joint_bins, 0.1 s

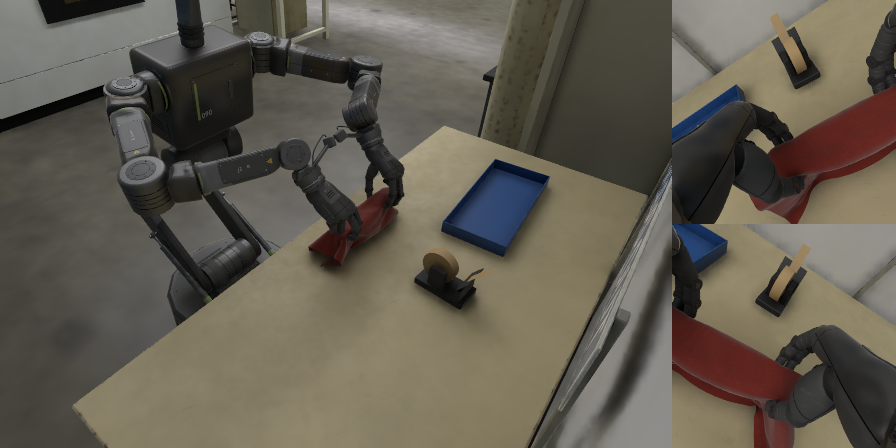R joints 87 30 -81 92 51 -69 69, 609 -70 888, 2 17 -99, 100 0 2, 42, tips 14 15 125, 23 71 126, 7 71 126, -10 43 56, -22 42 51. L joints 87 32 -81 93 51 -68 68, 610 81 888, 3 -17 -98, -100 0 -3, 42, tips 15 -14 125, 24 -71 126, 7 -71 126, -10 -43 56, -22 -42 51. Torso joints 224. Base. Camera 1105 -717 1592, -48 60 -64, 78 63 0

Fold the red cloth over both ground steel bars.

125 123 127 113 127 137 122 71 128 128 128 128 128 128 128 128 128 128 128 128 128 128 128 124 122 127 113 127 137 122 71 128 128 128 128 128 128 128 128 128 128 128 128 128 128 128 128 128 128 128
